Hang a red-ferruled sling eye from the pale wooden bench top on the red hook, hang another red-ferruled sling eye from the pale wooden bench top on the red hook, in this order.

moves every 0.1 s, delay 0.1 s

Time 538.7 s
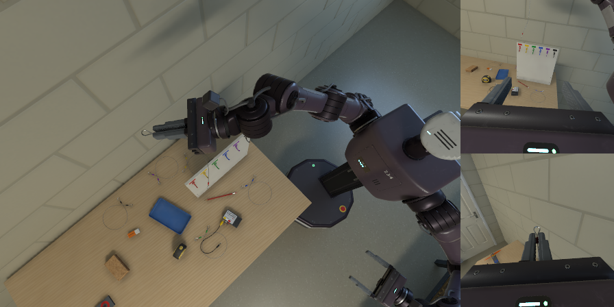C574 R457635296403523496496499600005e568674338 L606739222424514564564496577088e717764215

R500533476500504497500e484522491 L501499501
R499539480500504496500 L501499502500500500489
R498542484500503495500
R497545486499502495500 L501499502499500500489
R496549489499501495500
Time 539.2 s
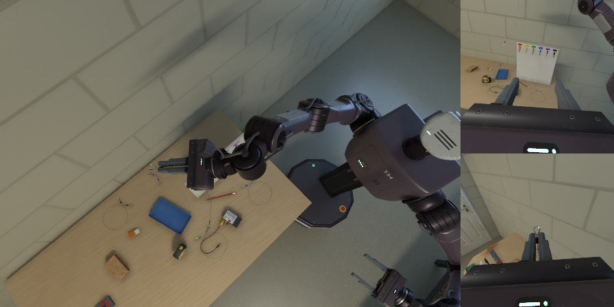C574 R456657283405530502502500600005e560685334 L607739222424514564564496577055e717764215

R495552492500501494500 L500500502500500500489
R495554493500501493500
R495554493500501493500 L501499502500500500489
R495555494500501494500
R495555495500501494500 L501499502500500500489
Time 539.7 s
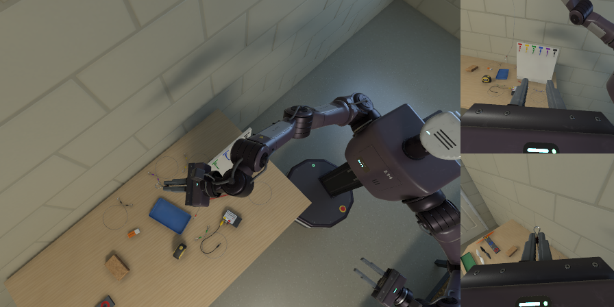C574 R452687278409541504504499600005e553699335 L607739222424514564564496577033e717764215

R495552495500501494500
R496547495499500494500
R498539496499500495500
R498531498500501496500
R498533497500501496500
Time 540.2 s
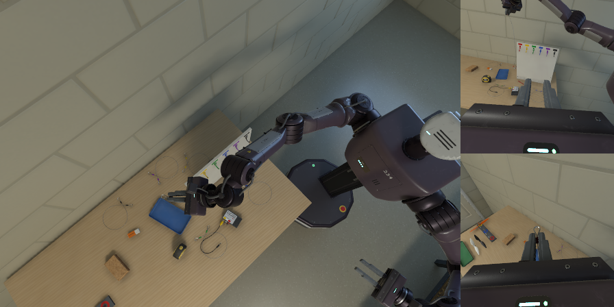C574 R449711274414550505506499600005e550708333 L606739222424514564564496577022e717764215

R497540496500500495500
R498529499
R500510501499500499500
R501500503 L501499502
R502499503
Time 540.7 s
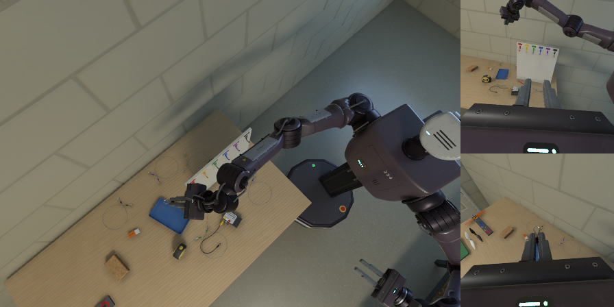C574 R448723273416554505506500600005e550713332 L606739222424514564564496577022e717764215

hold
hold
hold
R501500504 L500499503
R502500505
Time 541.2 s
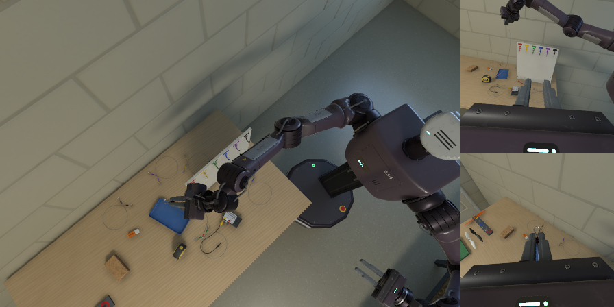C574 R448723273416554505506500600005e550713333 L606739222424514564564496577022e717764215

hold
hold
hold
L501499501
hold
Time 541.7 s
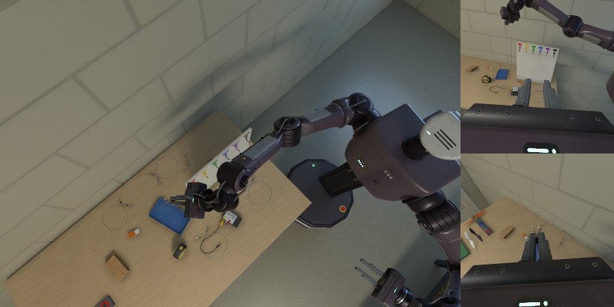C574 R448723273416554505506500600005e549713333 L607739222424514564564496577022e717764216

L501499502
hold
hold
hold
hold
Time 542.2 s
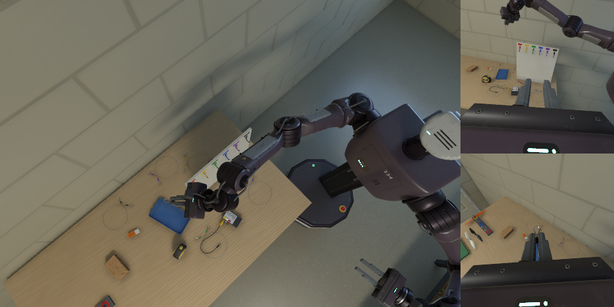C574 R448723273416554505506500600005e549713333 L607739222424514564564496577022e717764216

hold
hold
hold
hold
hold
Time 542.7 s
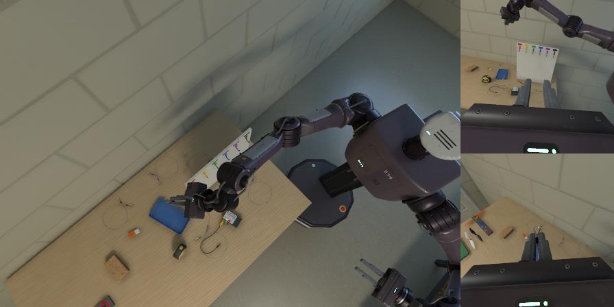C574 R448723273416554505506500600005e549713333 L607739222424514564564496577022e717764216

hold
hold
hold
hold
hold
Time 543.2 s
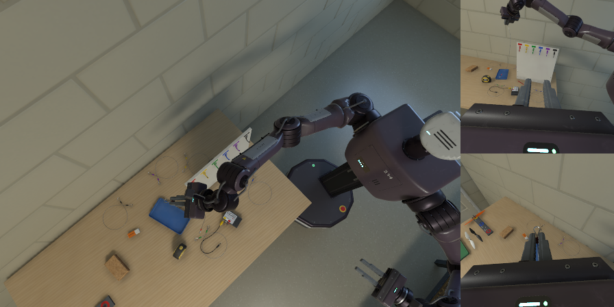C574 R448723273416554505506500600005e549713333 L607739222424514564564496577022e717764216

hold
hold
hold
hold
hold
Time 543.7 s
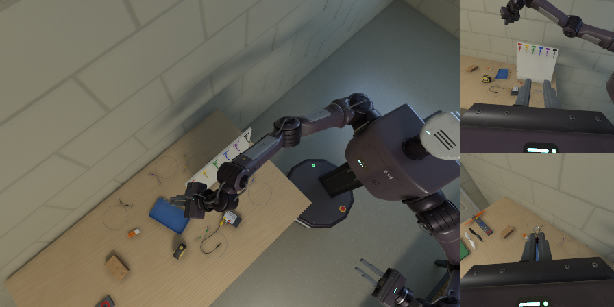C574 R448723273416554505506500600005e549713333 L607739222424514564564496577022e717764216

hold
hold
hold
hold
hold
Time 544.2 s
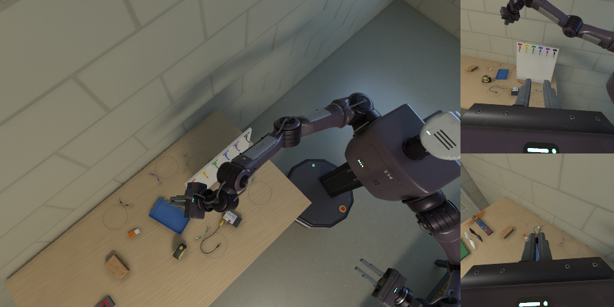C574 R448723273416554505506500600005e549713333 L607739222424514564564496577022e717764216

hold
hold
hold
hold
hold
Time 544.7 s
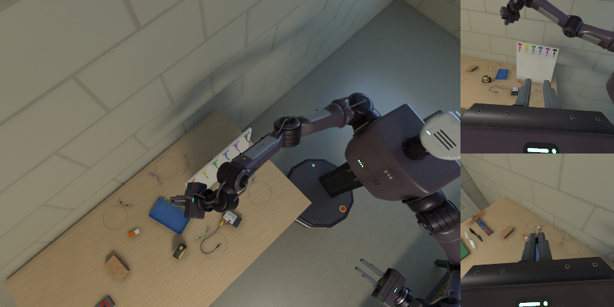C574 R448723273416554505506500600005e549713333 L607739222424514564564496577022e717764216

hold
hold
hold
hold
hold
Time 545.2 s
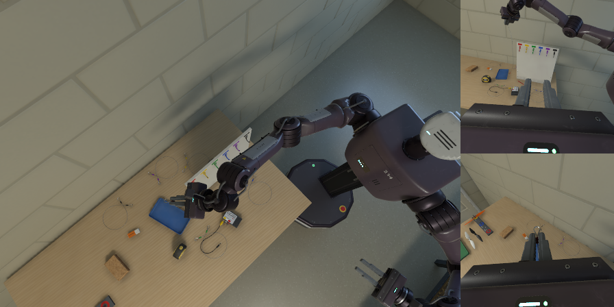C574 R448723273416554505506500600005e549713333 L607739222424514564564496577022e717764216

hold
hold
hold
hold
hold
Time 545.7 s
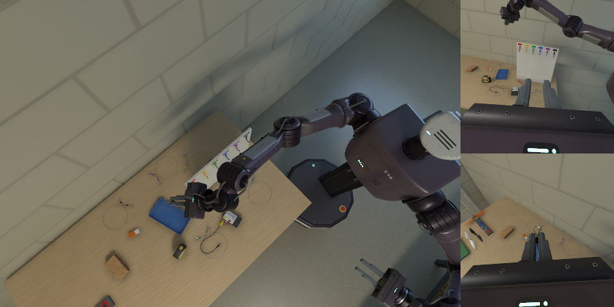C574 R448723273416554505506500600005e549713333 L607739222424514564564496577022e717764216

hold
hold
hold
hold
hold
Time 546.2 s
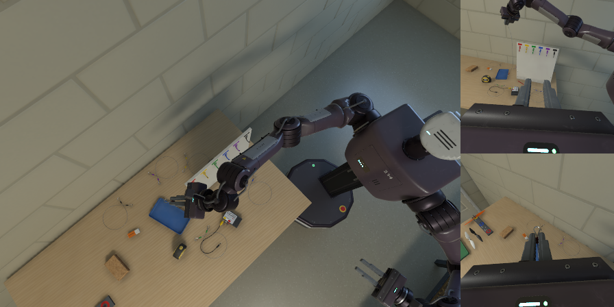C574 R448723273416554505506500600005e549713333 L607739222424514564564496577022e717764216

hold
hold
hold
hold
hold
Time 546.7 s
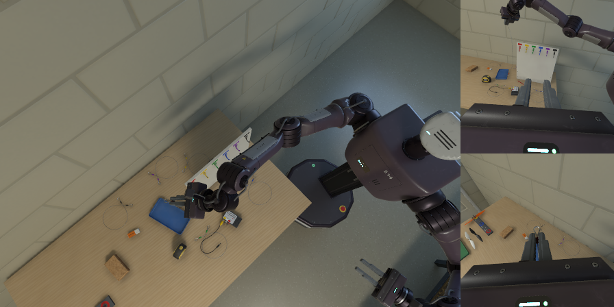C574 R448723273416554505506500600005e549713333 L607739222424514564564496577022e717764216

hold
hold
hold
hold
hold
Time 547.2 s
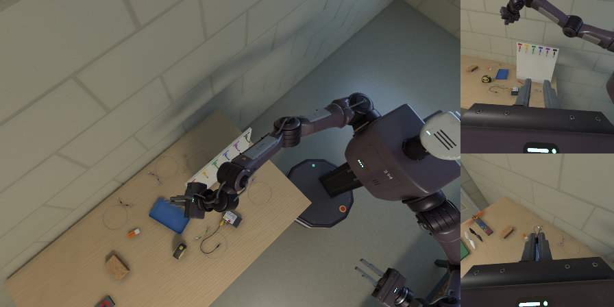C574 R448723273416554505506500600005e549713333 L607739222424514564564496577022e717764216

hold
hold
hold
hold
hold
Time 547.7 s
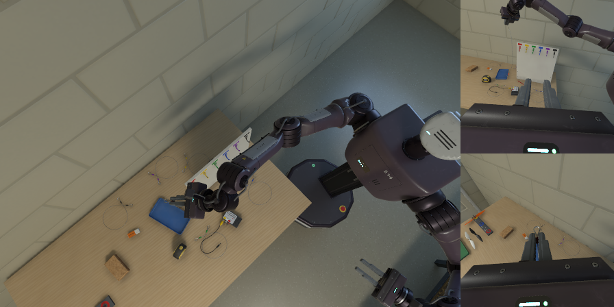C574 R448723273416554505506500600005e549713333 L607739222424514564564496577022e717764216

hold
hold
hold
hold
hold
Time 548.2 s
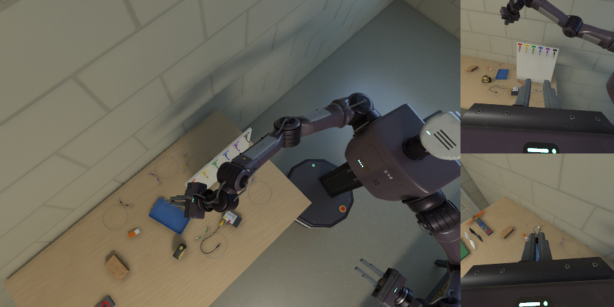C574 R448723273416554505506500600005e549713333 L607739222424514564564496577022e717764216

hold
hold
R503511503500501500500
R504523504
R505530506500502500500
R506533507500503500500
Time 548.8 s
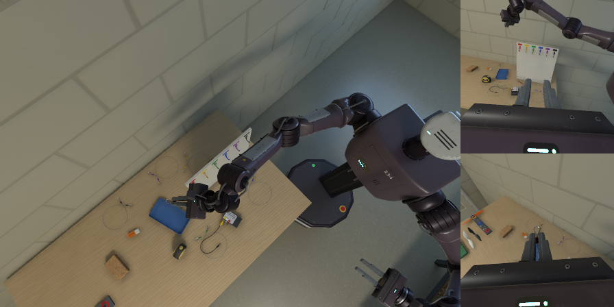C574 R449730274416554506507500600005e548719336 L607739222424514564564496577022e717764216

R509533507500503500500
R512531509500504500500
R517529511500506500500
R521529514500508500500
R526527517500510499500
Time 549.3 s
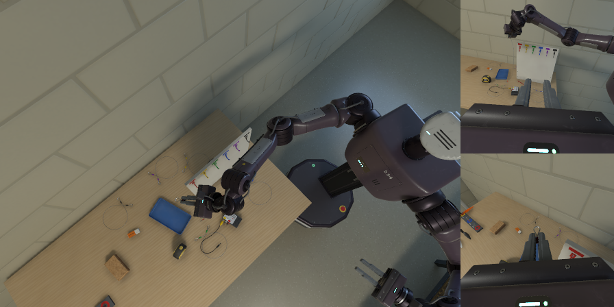C574 R456747278417554514516500599005e546732341 L607739222424514564564496577022e717764216

R530524519500512499500
R532521518500513500500
R530519518501512500500
R524515515501509499500
R516510511500507500500
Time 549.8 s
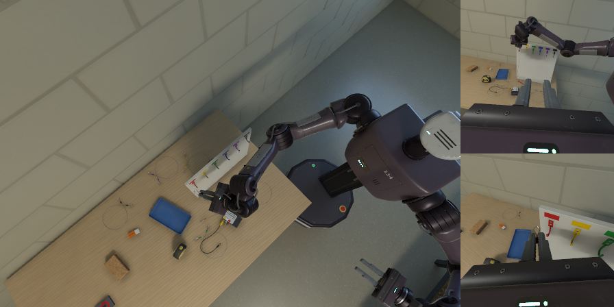C574 R471760286421554530536499593005e551751340 L607739222424514564564496577022e717764216

R509504507500504500500
hold
hold
hold
hold
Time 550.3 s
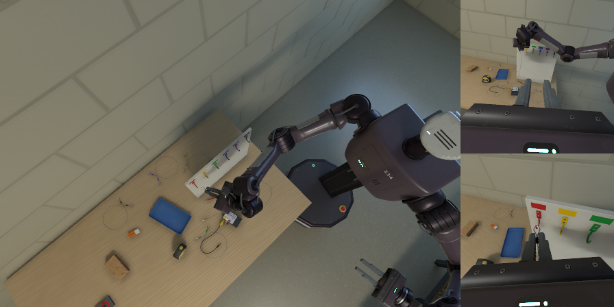C574 R474762288423554534540499592005e552754339 L607739222424514564564496577022e717764215

hold
R501499501
hold
R501499501
hold
hold
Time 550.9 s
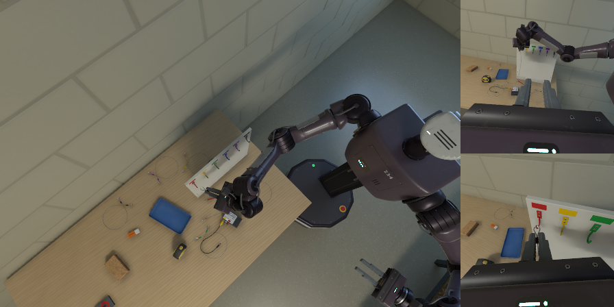C574 R474762288423554534540499592005e552753339 L607739222424514564564496577022e717764215

R497501503
R492503505
R491505506
R491505506
R494503505
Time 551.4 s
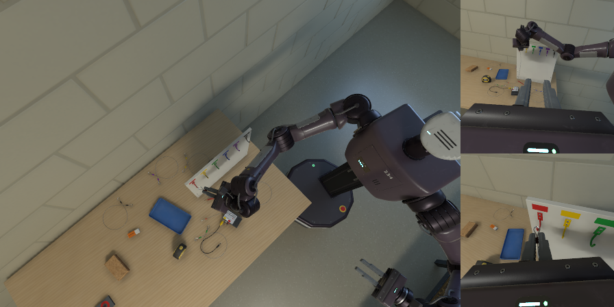C574 R471763289423554534540499592005e550750341 L607739222424514564564496577022e717764215

R497502504
R499502503
R500504502
R501506502
R501507502
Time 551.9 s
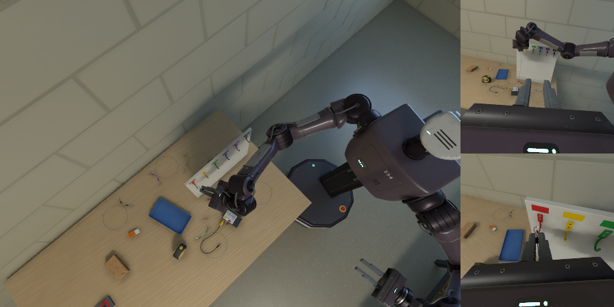C574 R469766290423554534540499592005e550749342 L607739222424514564564496577022e717764216

R501507502
R500506503
hold
R501500502
hold
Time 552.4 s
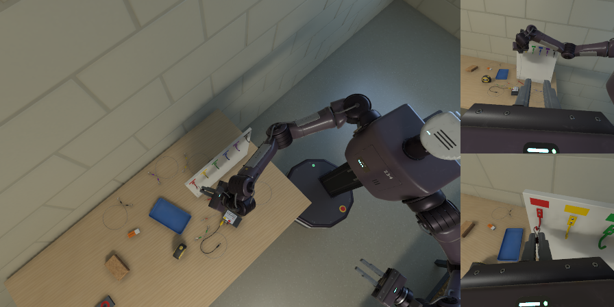C574 R468769290423554534540499592005e549750343 L607739222424514564564496577022e717764216

hold
hold
hold
R501500502500500500517 L497504499499497499500
R503499501 L492510496498493498500
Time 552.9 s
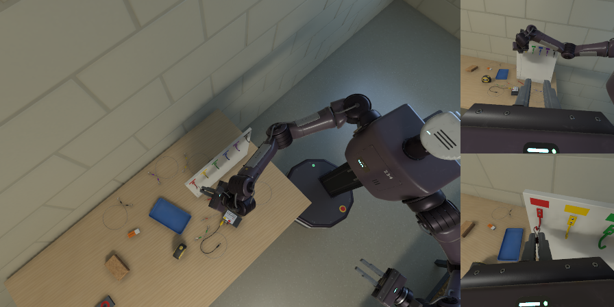C574 R468769290423554534540499592005e549750343 L606739222424515563563496577022e717764216

R510496496 L488516493497489496500
R519493489 L485520490496486495500
R531489482500498500500 L484522488496485494500
R541483477500496501500 L486523486496484494500
R540478483500495502500e513521493 L487524485497484494500
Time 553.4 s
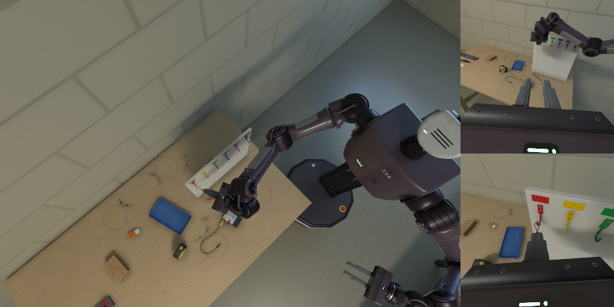C574 R476766286422554533539499592012e554757338 L597750217413526543543497590022e718766219

R533477492501492502500e509519504 L484524486497484493500
R525476503501488503500e506518513 L481524488497483493500
R521473510501486504500e505517518 L481524489498483493500
R522469513501484504500e507518516 L483524489498483492500
R523467513501483505500e510518511 L485523487499483492500
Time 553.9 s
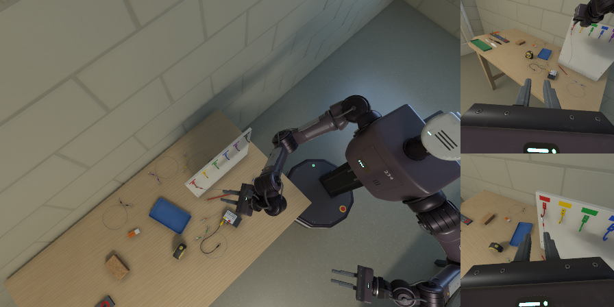C574 R493752284414549516519500598022e559769344 L588764208409539513513497599022e718765217

R524467512500483506500 L486524486500483493500
R524468512500483505500 L485524486500483493500
R523468513500483505500 L484524487500484492500
R521469513499484505500 L484524488501484492500
R520472512499486505500 L485523487501483493500
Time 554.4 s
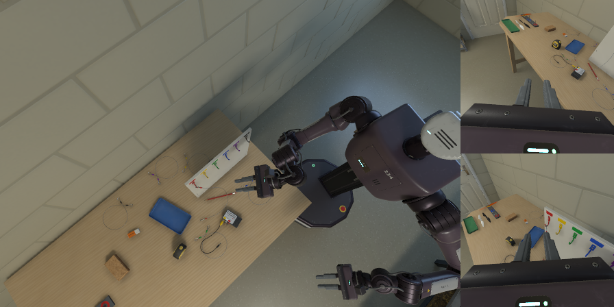C574 R506734290409540486485500599022e570779342 L579777201416552486482498598022e710758205

R518476510499488504500 L487523486501483493500e468507485
R513482508499491503500 L488524487502483493500e462523495
R508488506499494502500 L487523488503484493500
R504494505500497501500 L485523489503484493500
L485523490503484493500
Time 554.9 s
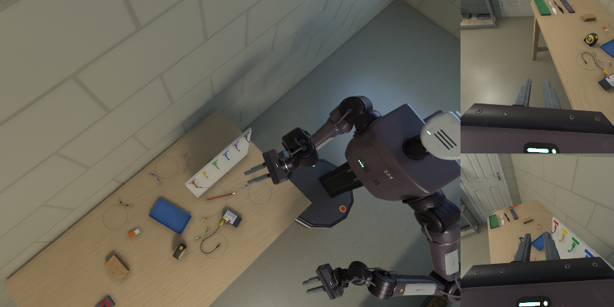C574 R513724293411534469467500594022e579782331 L571791193432564464452498587022e690768203

L486523491504484494500
L487523490504483494500
L487523490504483494500
L487522491505484495500
L487523491506484495500
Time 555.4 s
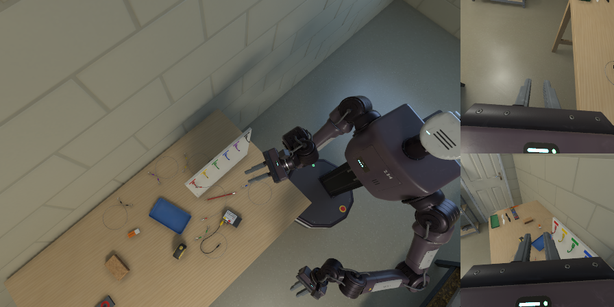C574 R513724294411534469467500594022e579782331 L562805187454574451427499568022e668779210

L488522491506484496500
L489519493505486496500
L491516494504488497500
L493512495503491498500
L496507497502494499500
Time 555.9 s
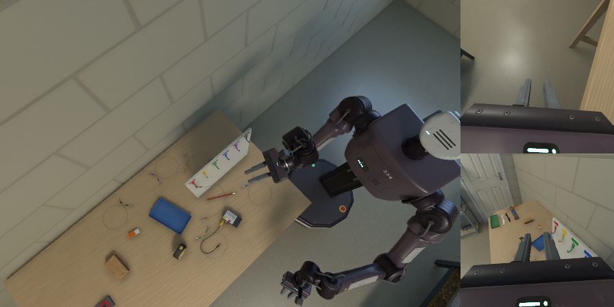C574 R513724294411534469467500594022e579782331 L556816182474582449411500546022e654781215

L499503500501497500500
hold
hold
hold
hold
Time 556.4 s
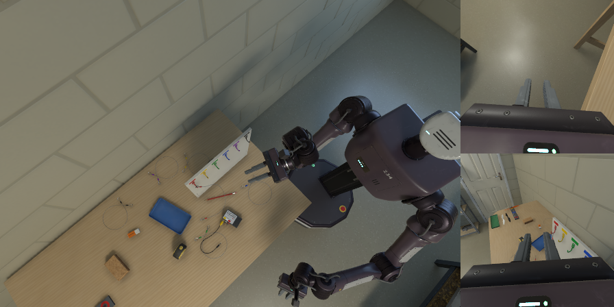C574 R513724294411534469467500594022e579782331 L555818181476583449409500542022e653780215

hold
hold
hold
hold
hold
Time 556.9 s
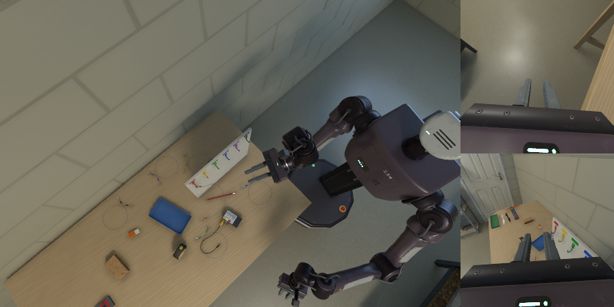C574 R513724294411534469467500594022e579782331 L555818181476583449409500542022e653780215

hold
hold
hold
hold
hold
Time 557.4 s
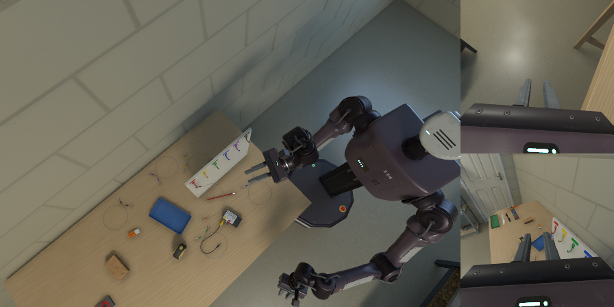C574 R513724294411534469467500594022e579782331 L555818181476583449409500542022e653780215

hold
hold
hold
hold
hold
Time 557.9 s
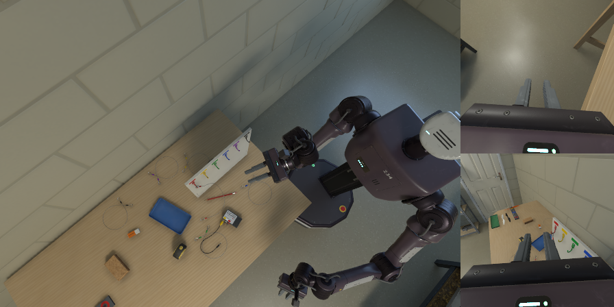C574 R513724294411534469467500594022e579782331 L555818181476583449409500542022e653780215

hold
hold
hold
hold
hold
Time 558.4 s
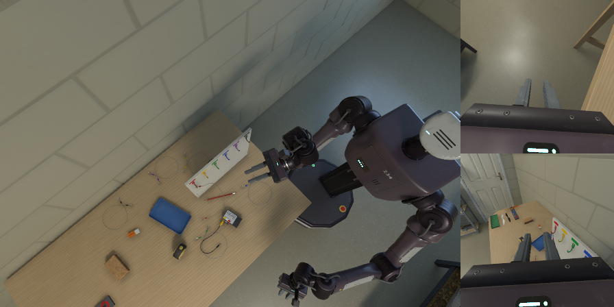C574 R513724294411534469467500594022e579782331 L555818181476583449409500542022e653780215

hold
hold
hold
hold
B500500499
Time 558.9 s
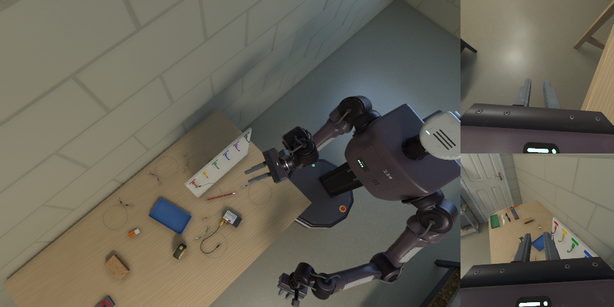C574 R513724294411534469467500594022e579782331 L555818181476583449409500542022e653780215

B500499492
B501496480
B502493466
B503491453
B503489443
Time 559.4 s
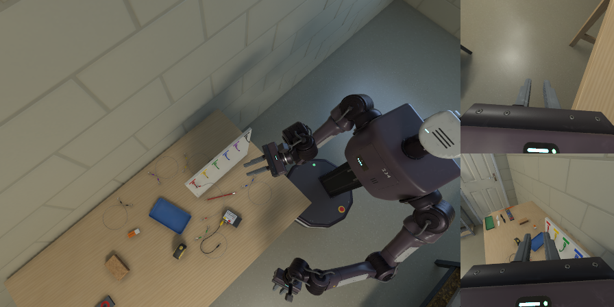C574 R510724306409534476475500597022e578782341 L543818191472583452413499549022e641780218

B504488435
B504487430
B504487429
B503486430
B503487435
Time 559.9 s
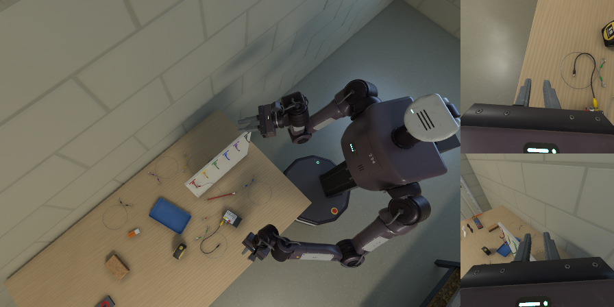C574 R507724351406534500500500600022e582782367 L509818232461583460429500570022e610780233

B503489442
B503491452
B502493464
B501496477
B500499490
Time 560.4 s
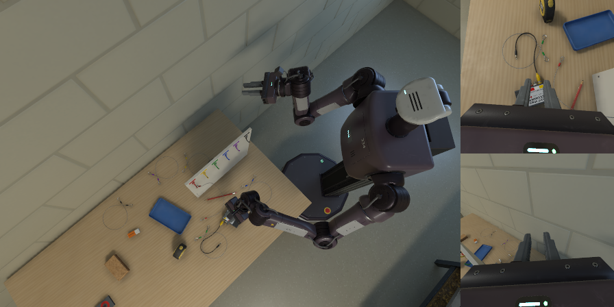C574 R512724385408534518519500598022e588782383 L492818266454583468443500582022e593780246

hold
hold
hold
hold
hold
